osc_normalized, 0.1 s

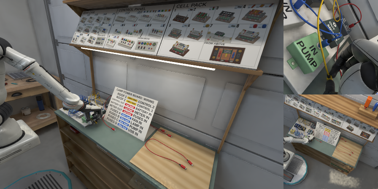R 516 -244 20, 9 -30 -95, 97 25 2, 0, tips 25 52 154, 26 80 156, 9 62 91, -14 58 81, -31 59 73. Base. Camera 2 -977 662, 77 49 -40, 56 -83 6

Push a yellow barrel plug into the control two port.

[-0.002, 0.005, 0.129, 0.000, -0.056, -0.041, 1.00, 0.000, 0.000, 0.000, 0.000, 0.000, 0.000, 0.000, 0.000, 0.000, 0.000, 0.000, 0.000, 0.000, 0.000, 0.000, 0.000, 0.000, 0.000]
